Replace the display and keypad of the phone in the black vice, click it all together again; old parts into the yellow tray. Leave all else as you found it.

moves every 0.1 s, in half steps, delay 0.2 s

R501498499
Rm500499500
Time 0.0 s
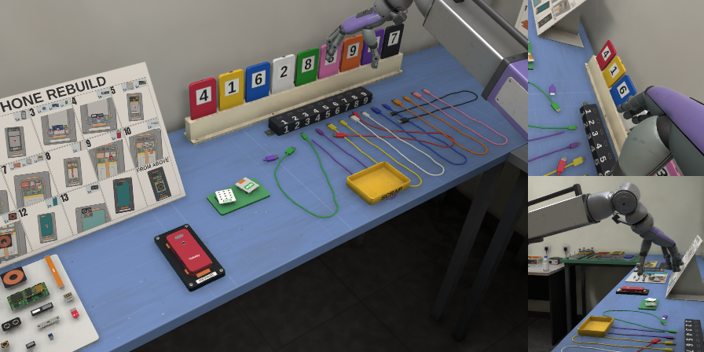C539 R562654553500600500403500526093t515490622i521603619m504605623r487605619l472601598e601609527

Ri498500500m500485501r500493502l500498501
Ri496500500m500461494r500464501l501481507
Ri495500500m501443477r501442485l504457503
Rm502449466r503440464l509440482
Rm502471471r504462462l509452467
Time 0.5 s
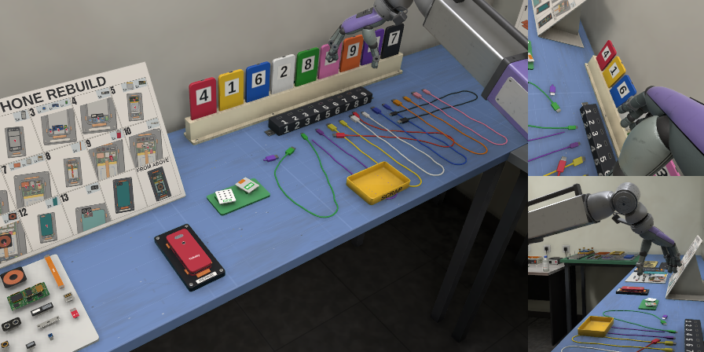C539 R562654553500600500403500526074t515490622i517603619m505555611r487557615l474570605e601609527

Rm501489484r503484473
Rm501497494r501496488l502495487
Rr500499495l502499498
Rl501499498 B502503500
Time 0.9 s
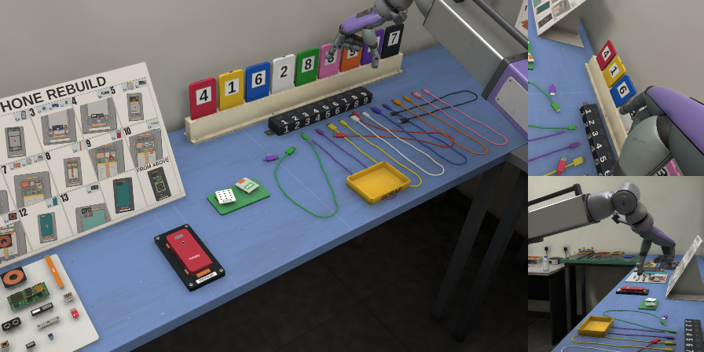C539 R562654553500600500403500526065t515490622i516603619m506537588r491532581l481533574e601609527

Rm500500499r500499498 B507511500
B514521500
Rr500500498l501500498 B521532499
Rl501500499 B526541499
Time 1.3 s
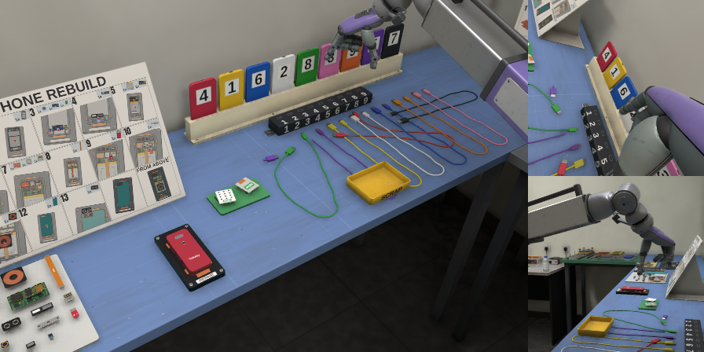C539 R557653548500600500403500526065t515490622i516603619m506536587r491531579l481532572e597609524

B531548499
B534553499
B536556499
B536556499
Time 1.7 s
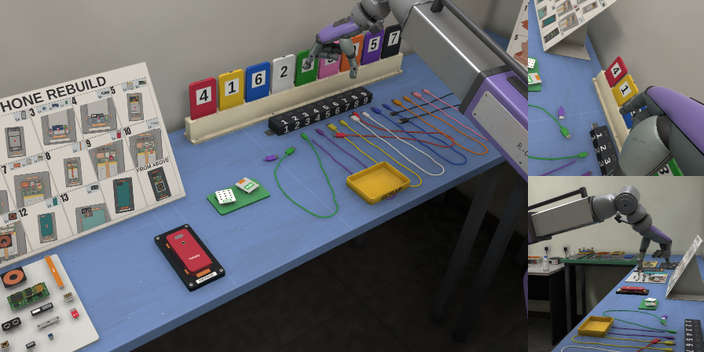C539 R542653534500600500404500526065t515490622i516603619m506536587r491531578l481532571e581609509

B535554499
B532550499
B527543500
B522534500
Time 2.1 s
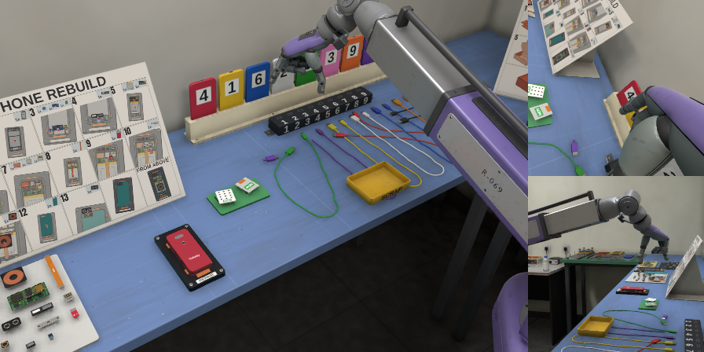C539 R522654516500600500404500527065t515490622i516603619m506536587r491531578l481532571e561609491

B517525500
B510514500
hold
hold
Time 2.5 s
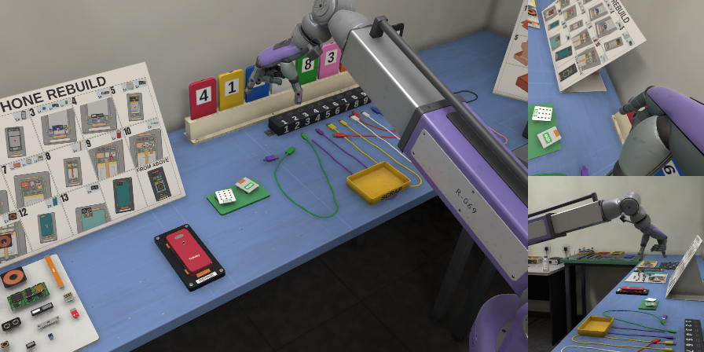C539 R511653507500600500404500527065t515490622i516603619m506536587r491531578l481532571e551609482

hold
hold
hold
R496502493500498500500t500503500i499497501
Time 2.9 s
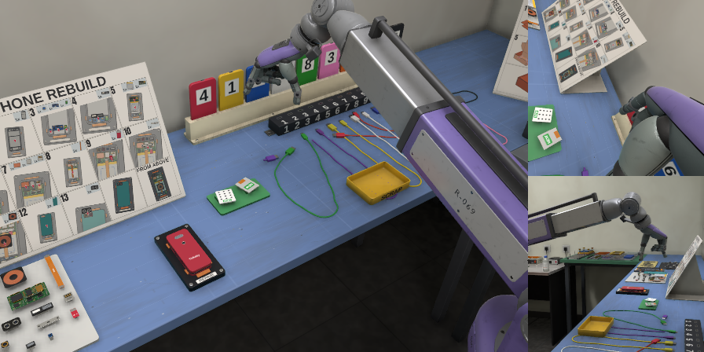C539 R512654508500600500404500527065t515490622i516603619m506536587r491531578l481532571e551609482

R489508485500494500500t500507500i499494502
R479518471500490500500t500510500i500492502
R468526459500484500500t500511500i500491502
R456536443500478500500t500510497i500491498
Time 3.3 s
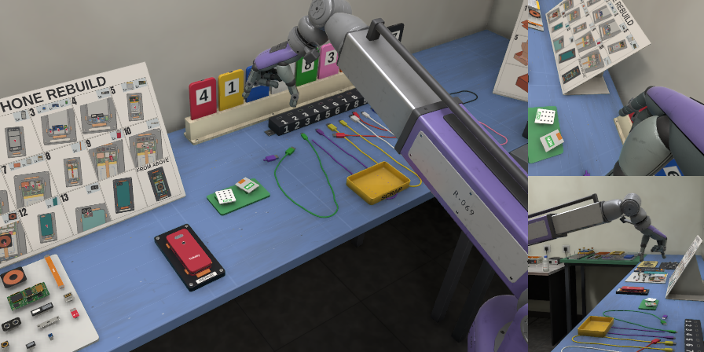C539 R509656505500600500403500523055t515497622i515598620m506536587r491531578l481532571e549611481

R446544432500474500500t500511490i500491494
R444550427500474500500t500510487i500494493
R441550427500472500500t500503494i500495493
R441550427499472501500t500502496i500496493
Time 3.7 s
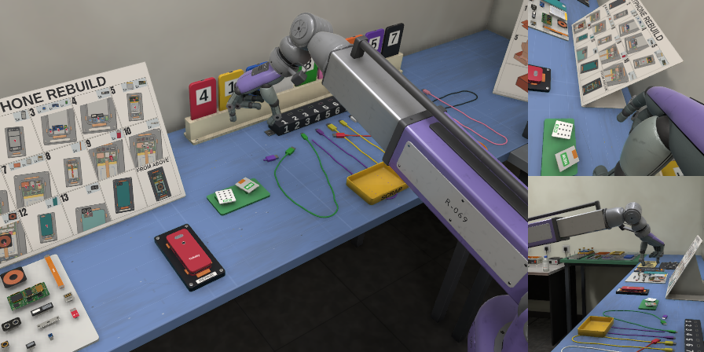C539 R499665492501600500400501506035t515511613i515586616m506536587r491531578l481532571e540619473

R441548427499472501500t500503499i500497500l501500500
R444548427500472500500t500512496i501489500m500499497r500499497l501500497
R444548427500472500500t500501500i500498500m499500500r500500499l501500500
R442548428499472501500t500506499i501492496m500499498r500499498l501500498
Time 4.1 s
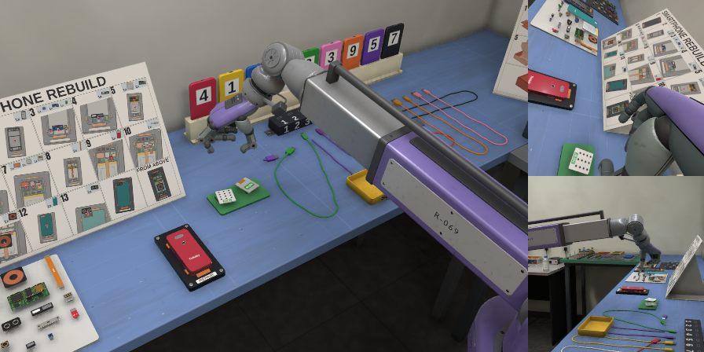C539 R486675477501600500401501485027t515516609i515580613m506536586r491531578l481532570e529628465

R444548429499472501500t501510498i502487494m500498496r500499496l502499496
R452542438499476501500t501514497i502485495
R461532452501482501500t500492500i499510500m500501503r500501502l500501502
R475520466501488501500t499487501m500501503r500501503
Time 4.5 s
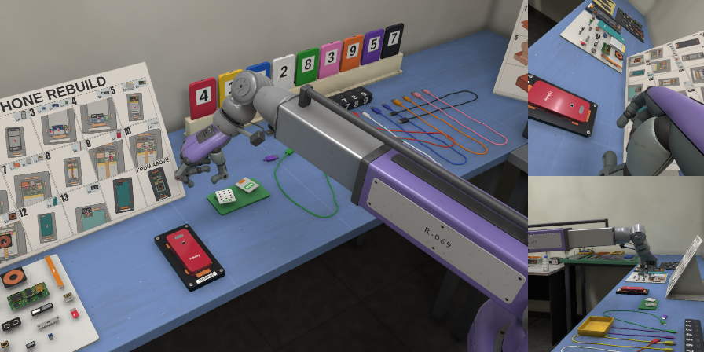C539 R474686463501600500406500466008t516527607i517566607m506534582r491530574l482531566e517636458

R485512478499492501500i498514501m500501503r500501503l500501502
R495504491499496501500m500501502r500500501l500501502
hold
R501498499500500500500
